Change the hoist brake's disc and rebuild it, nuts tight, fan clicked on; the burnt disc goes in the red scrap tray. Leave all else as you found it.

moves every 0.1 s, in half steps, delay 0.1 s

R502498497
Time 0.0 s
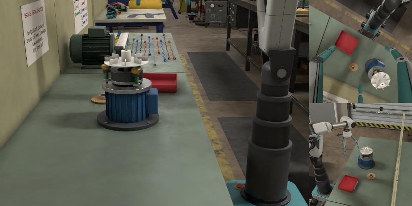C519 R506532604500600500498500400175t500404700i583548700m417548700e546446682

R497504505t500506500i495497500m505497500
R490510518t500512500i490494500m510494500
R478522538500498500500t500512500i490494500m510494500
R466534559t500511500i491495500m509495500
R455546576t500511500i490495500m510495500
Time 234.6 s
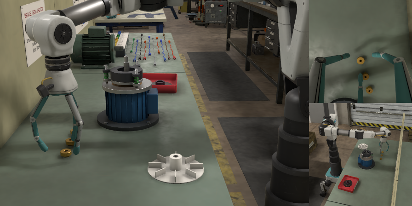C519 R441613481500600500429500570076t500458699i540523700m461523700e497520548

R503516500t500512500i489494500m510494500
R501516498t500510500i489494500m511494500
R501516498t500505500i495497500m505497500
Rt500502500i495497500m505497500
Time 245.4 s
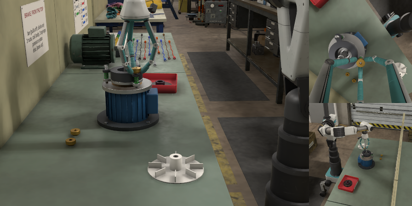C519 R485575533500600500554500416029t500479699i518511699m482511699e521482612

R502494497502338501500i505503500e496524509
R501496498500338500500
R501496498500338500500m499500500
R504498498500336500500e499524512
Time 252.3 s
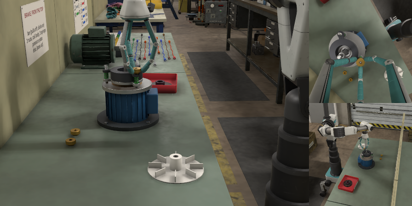C519 R485574533500600500563500422030t500478700i519511700m482511700e521483611

R503498500500338500500
R503498500500338500500
R501498498500338500500e498526510
R502498497500336500500
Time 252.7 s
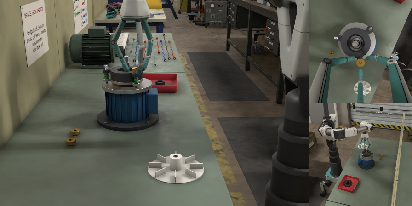C519 R485575533500600500600500500043t500472700i525514700m476514700e520487613

R502498497500336500500
R504498498500336500500e499524509
R501498498500338500500
R501498498500338500500
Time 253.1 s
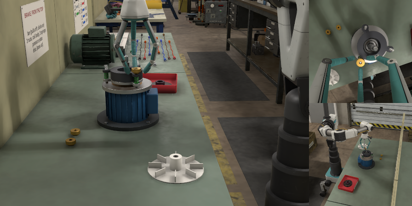C519 R485575533500600500562500578043t500472700i525514700m476514700e519490613

R502498497499338502500e500520507
R500498500499336502500
R503498500500336500500i501500500
R504498498500336500500e500518507
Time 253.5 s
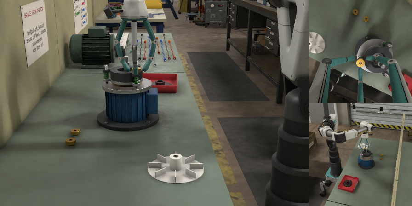C519 R485575533500600500477500597043t500472700i524514700m476514700e519493614

R502498497500338500500
R501498498500338500500
R501498498500338500500e500520507
R501498498500336500500
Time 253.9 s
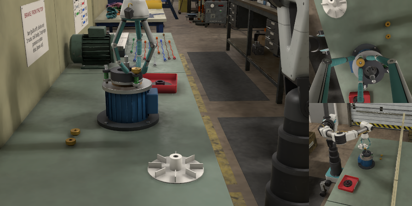C519 R485575533500600500410500543043t500472700i525514700m476514700e518496615

R502498497500336500500e499516504
R502496497500346500500
R501498498502388501500m498504500
R501498498500436500500m499502500
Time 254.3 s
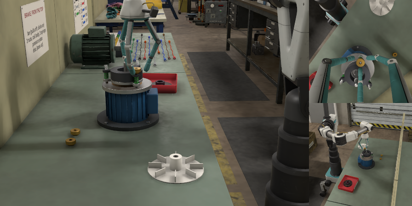C519 R485574533500600500407500462043t500472700i525514700m476514699e518498615

hold
R504498498500490500500
hold
hold
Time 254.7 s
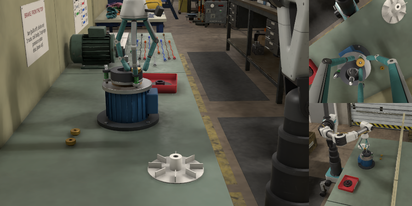C519 R485575533500600500413500451044t500472700i525514700m476515699e518499615

hold
Rt500505500i495497500m504497500
hold
Rt500505500m504497500
Rt500505500i495497500m504498500
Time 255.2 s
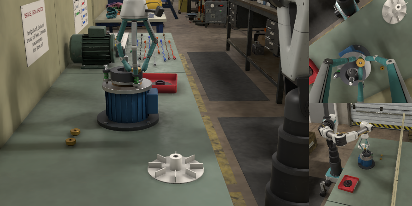C519 R485575533500600500413500451034t500477700i520512700m480512699e518499615

Rt500505500m504498500
R502498497500510500500t500505500i495497500m504498500
R501498498500550500500t500505500i495497500m504498500
R501498498500598500500t500501500i499500500m504498500e504490501
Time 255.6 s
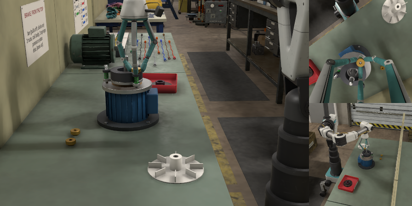C519 R485575533500600500409500458025t500482700i516509700m484510700e518499615

R501498498500636500500t500504499i494497498m504497499
R501498498502654501500t500510496i487493495m510493496
R502498497500660500500t500515494i481490492m515490493e506482502
R502498497500662500500t500515495i481490493m516490494
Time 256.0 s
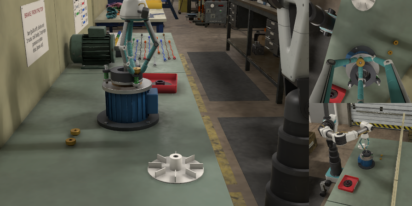C519 R485575533500600500406500534022t500483699i516508699m485509699e518497614

R501496498500662500500
R501496498500664500500
R501496498502664501500m516490494e506482502
R501496498502664501500
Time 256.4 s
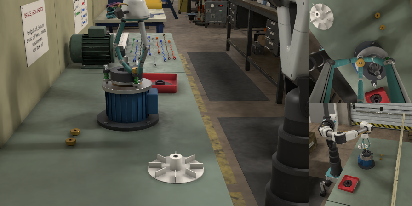C519 R485575533500600500468500595022t500483699i515509699m485509699e519494614

R503496500502662501500
R503498500500662500500e506484499
R503498500499662502500
R504496498500664500500
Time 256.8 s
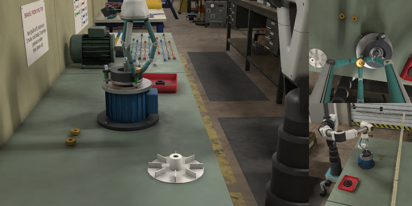C519 R485575533500600500553500585022t500483699i515509699m485509699e519491614

R502496497500664500500e505480496
R502496497500664500500
R502498497500662500500
R504496498500662500500e507480497
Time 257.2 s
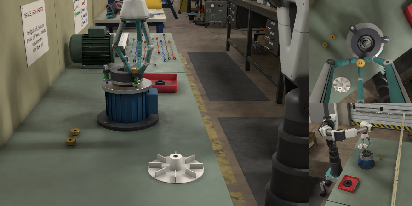C519 R485575533500600500599500510022t500483699i515509699m485509699e520487613

R504498498500662500500
R502496497500664500500
R502496497500664500500e508474496
R502498497500664500500
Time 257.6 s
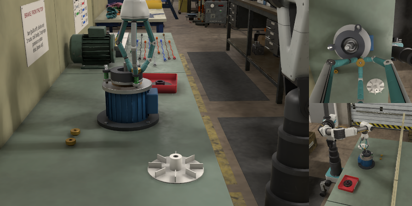C519 R485575533500600500570500429022t500483699i515508699m485509699e521484612

R502496497500662500500
R502498497500654500500e507474493
R501498498500614500500
hold
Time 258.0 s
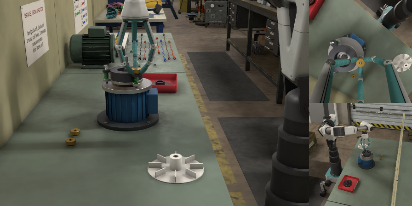C519 R485575533500600500495500400022t500483699i515509699m485509699e522479610

Rt500511496i485491494m513492494
Rt500509498i488493496m511493496
hold
Rt500510497
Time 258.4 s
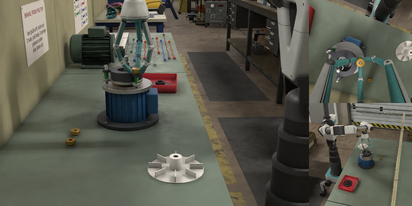C519 R485575533500600500483500401022t500483699i516508700m485509699e522478610

Rt500505498i493497498m505496498
Rt500500499i499500500m501500500
R502496497500476500500t500499500i501500500m499500500
R502496497500430500500t500499500i501501500m499501500
R502498497500388500500t500498500i502501500m498501500
R503498500500362500500t500498500m498502500e496528512
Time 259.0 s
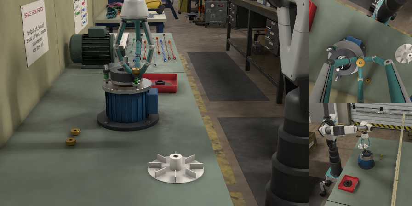C519 R485575533500600500503500400026t500480699i517510700m483510699e522480611

R501498498502352501500t500491500i507504500m493504500
R503498500502350501500t500493500
R502498497500348500500t500495500e496526509
R504498498500348500500
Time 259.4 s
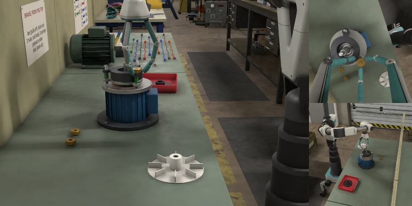C519 R485575533500600500574500433042t500472699i524513700m477514699e521484612

R501498498500348500500
R502498497500348500500e498524510
R501498498500348500500
R501498498500348500500
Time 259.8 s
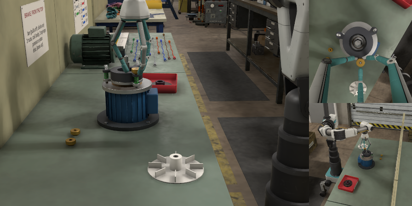C519 R485575533500600500599500510043t500472699i524514700m476514699e520488613

R503498500499346502500e502520511
R504498498499346502500
R504498498499348502500
R502496497502348501500
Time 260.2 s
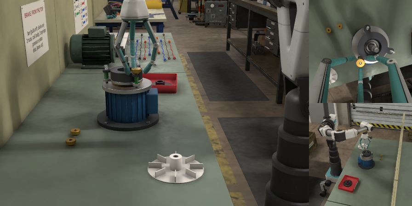C519 R485575533500600500558500581043t500472699i524514700m476514699e519491614

R498498499502348501500i503500500e498520506
R501498498500348500500
R502498497500348500500e499516504
R504498498500348500500
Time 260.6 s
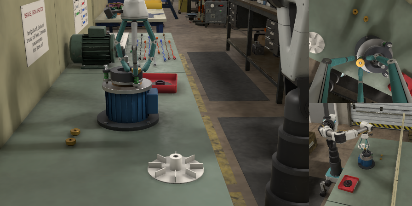C519 R485575533500600500479500598044t500472699i525514700m476514699e519494614

R503498500500346500500
R501498498500346500500e499518504
R501498498500372500500
R502498497500418500500
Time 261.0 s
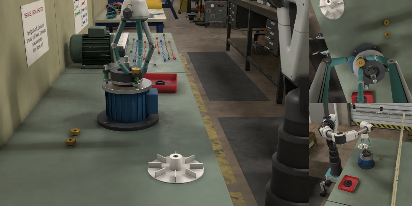C519 R485575533500600500413500549044t500472699i525514700m476514699e518497615

hold
hold
hold
hold
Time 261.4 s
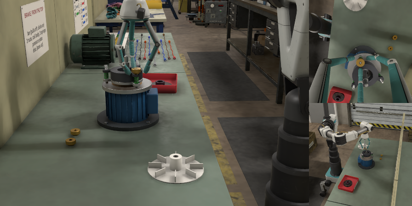C519 R485575533500600500403500526044t500472699i525514700m476514699e518497615

Rt500502500i497498500m502499500
Rt500505500i495497500m504498500
hold
Rt500504500i495497500m504498500
Rt500504500i495497500m504497500
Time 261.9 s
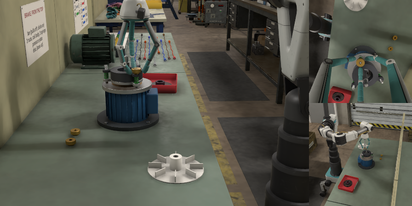C519 R485575533500600500403500526034t500476699i520512700m480512699e518497615

R501498498502508501500t500504500i495497500m504497500
R501498498502550501500t500504500i495497500m504498500
R503498500500598500500t500504500i499500499m504498500e504490501
R504498498500636500500t500504499i494497498m505497499
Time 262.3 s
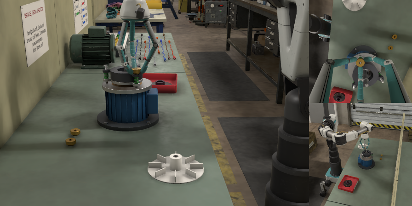C519 R485575533500600500408500538025t500480700i516509700m483510700e518496614

R504498498500652500500t500511496i483491493m514491494
R502498497500660500500t500518493i474486489m523486490e507486505
R501498498500660500500t500521492i470484487m526484488
R501496498500654500500m526484488
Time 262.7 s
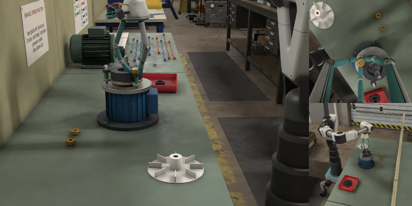C519 R485575533500600500465500594022t500483698i515509699m485509699e519494614

R501496498500646500500e506486502
R504496498500634500500
R504496498502622501500
R504496498502610501500t500513496i480488492m519489492e504488501
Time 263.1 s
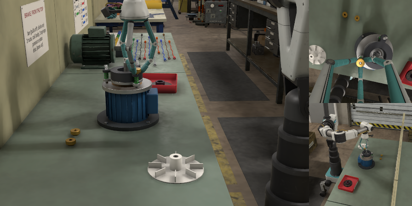C519 R485575533500600500542500591021t500483698i514509699m485509699e519491614

R502496497500600500500
R502496497500592500500
R501496498500584500500e506486502
R501496498500576500500
